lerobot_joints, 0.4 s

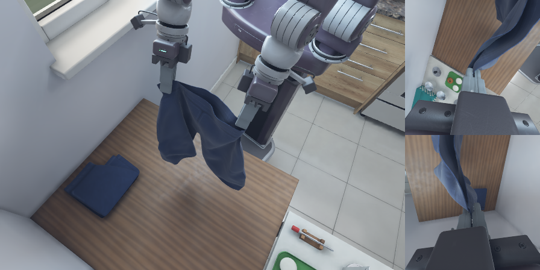R joints -18 24 12 87 0 37 -99, 548 -27 506, 34 11 -93, 83 44 35, 7. L joints -2 8 17 105 -1 28 -61, 495 177 504, 37 -1 -93, -84 -44 -33, 2. Torso joints 932. Base. Camera 790 308 957, -38 -33 -86, -69 73 3
{"right_j1.pos": -18.3, "right_j2.pos": 23.7, "right_j3.pos": 11.8, "right_j4.pos": 86.6, "right_j5.pos": 0.2, "right_j6.pos": 36.9, "right_j7.pos": -99.3, "right_grip.pos": 7, "left_j1.pos": -1.9, "left_j2.pos": 8.2, "left_j3.pos": 17.0, "left_j4.pos": 105.3, "left_j5.pos": -0.9, "left_j6.pos": 27.8, "left_j7.pos": -61.3, "left_grip.pos": 2, "t1.pos": 932.3, "forward.pos": 0.0, "left.pos": 0.0, "turn_left.pos": 0.0}

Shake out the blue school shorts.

{"right_j1.pos": -18.2, "right_j2.pos": 23.7, "right_j3.pos": 11.9, "right_j4.pos": 86.9, "right_j5.pos": 0.2, "right_j6.pos": 37.7, "right_j7.pos": -96.7, "right_grip.pos": 8, "left_j1.pos": -2.0, "left_j2.pos": 9.6, "left_j3.pos": 15.8, "left_j4.pos": 103.3, "left_j5.pos": -1.0, "left_j6.pos": 33.0, "left_j7.pos": -65.0, "left_grip.pos": 0, "t1.pos": 932.4, "forward.pos": 0.0, "left.pos": 0.0, "turn_left.pos": 0.0}
